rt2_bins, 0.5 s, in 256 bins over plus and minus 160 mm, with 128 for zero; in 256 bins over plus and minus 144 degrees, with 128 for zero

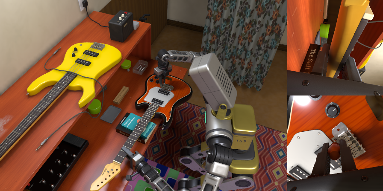R 369 -386 104, 2 5 -100, -70 -71 -5, 17. L 518 145 85, 78 -63 -1, -3 -5 100, 22. Base. Camera 263 916 1368, 12 -67 -73, -99 -15 -3

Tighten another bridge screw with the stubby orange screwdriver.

0 129 131 125 126 126 172 232 128 128 128 128 128 128 255 128 128 128
